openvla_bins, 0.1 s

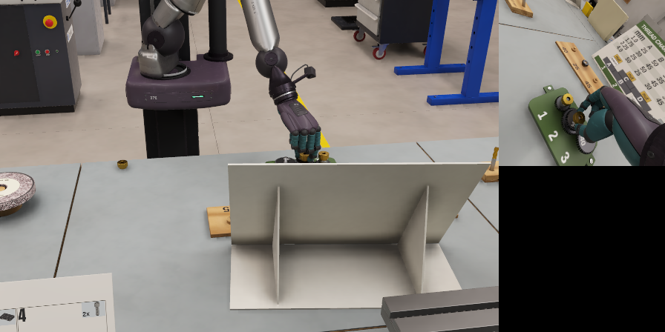R 133 -26 1424, 0 89 46, 60 37 -71, 9, tips 11 30 124, 19 63 125, 7 45 69, -10 42 62, -21 41 56. Base. Camera 699, 0 -88 -47

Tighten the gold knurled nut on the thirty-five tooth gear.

128 128 128 128 128 128 0 128 128 128 128 128 128 128 128 128 128 128 128 128 128 128 128 128 128
